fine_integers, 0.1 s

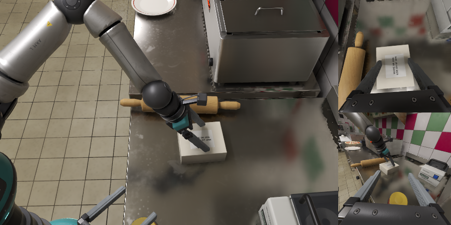R 381 22 179, 52 83 -22, 85 -53 2, 80. L 512 290 70, 53 11 -84, 22 -98 1, 76. Camera 493 -213 829, -9 60 -80, 99 14 -1
38118,2205,17917,-18051,-10177,-14602,8000,51158,29033,7012,-29411,-3328,-8764,7579

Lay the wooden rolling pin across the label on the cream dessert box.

38117,2206,17913,-18052,-10176,-14601,8000,51141,29137,7612,-29423,-3308,-8763,7579
